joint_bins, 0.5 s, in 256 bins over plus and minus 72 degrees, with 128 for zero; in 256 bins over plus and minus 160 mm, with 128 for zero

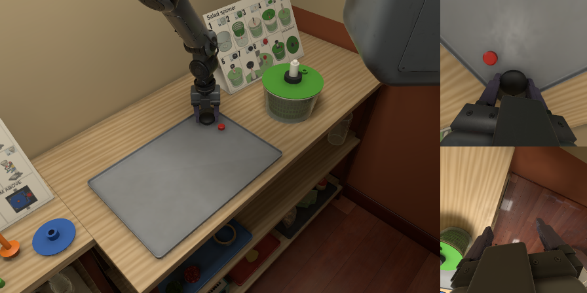R joints 21 -2 6 88 -11 -108 17, 540 -262 1102, 0 0 -100, -22 -98 0, 94. L joints 64 50 -120 74 -38 -4 -62, 406 418 903, 0 0 -100, -1 100 0, 55. Torso joints 772. Base. Camera -506 352 1693, 70 2 -72, 0 -100 -2

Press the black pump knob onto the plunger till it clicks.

128 128 128 128 128 128 128 255 138 135 131 145 116 122 132 120 128 128 128 128
